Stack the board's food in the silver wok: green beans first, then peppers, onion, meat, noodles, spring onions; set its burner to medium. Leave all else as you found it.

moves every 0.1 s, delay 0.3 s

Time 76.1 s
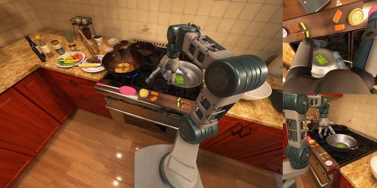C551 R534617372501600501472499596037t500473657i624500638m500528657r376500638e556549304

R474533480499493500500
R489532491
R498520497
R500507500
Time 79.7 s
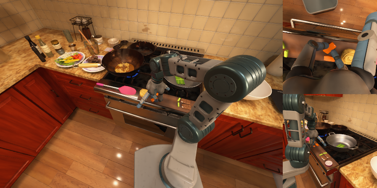C551 R519643357500600500441500581015t500483657i620500642m500517658r381500642e555548302

R504500492499467500500
R502500496499462500500
R500500500500468500500
R500500500500484500500
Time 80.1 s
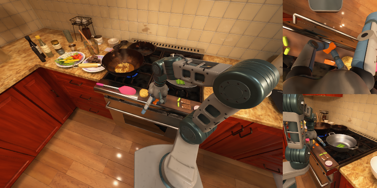C551 R521643352500600501427499568015t500483657i621500641m500517658r381500642e559548297

R500500500500496500500
hold
hold
R499500499500505500500
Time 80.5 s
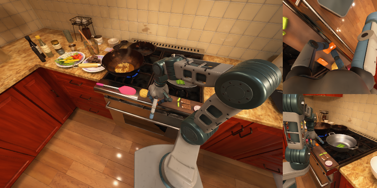C551 R522643351500600500405500532015t500483657i621500641m500517658r381500642e560548297

R498500498500508500500
R498500499500506500500
hold
R500500500500501500500
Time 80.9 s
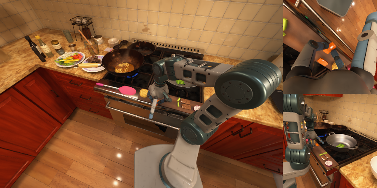C551 R521643351500600500407500536015t500483657i621500641m500517658r381500642e560548297

hold
hold
Rt500501500m500499500
Rt500501500m500501500
